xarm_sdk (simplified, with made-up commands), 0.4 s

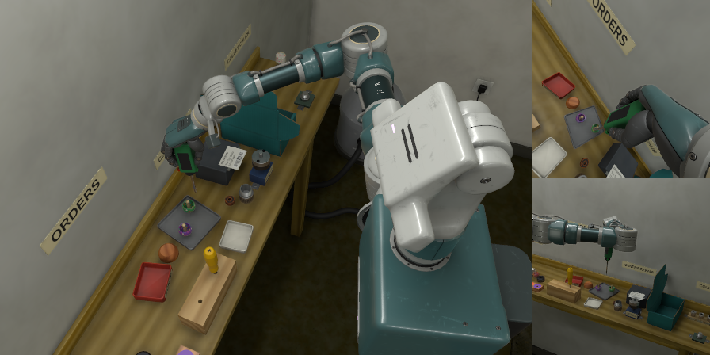R 506 -366 298, 0 -2 -100, 99 16 -1, 35, tips 18 22 124, 22 73 126, 4 72 126, -12 72 121, -28 68 109. Base. Camera 221 311 1185, 8 -59 -81, -99 -12 0
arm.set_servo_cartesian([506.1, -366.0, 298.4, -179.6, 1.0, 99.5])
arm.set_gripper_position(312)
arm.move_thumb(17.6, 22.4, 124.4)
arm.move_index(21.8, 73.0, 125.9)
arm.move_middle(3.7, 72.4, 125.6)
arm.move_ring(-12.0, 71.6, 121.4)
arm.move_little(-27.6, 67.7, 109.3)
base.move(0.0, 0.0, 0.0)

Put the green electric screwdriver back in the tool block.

arm.set_servo_cartesian([511.6, -259.4, 293.1, -179.8, 1.0, 89.4])
arm.set_gripper_position(181)
arm.move_thumb(19.8, 65.7, 105.3)
arm.move_index(20.5, 46.0, 116.8)
arm.move_middle(4.8, 58.6, 121.1)
arm.move_ring(-11.6, 67.1, 120.5)
arm.move_little(-27.5, 67.3, 109.3)
base.move(-0.2, 0.1, 0.0)
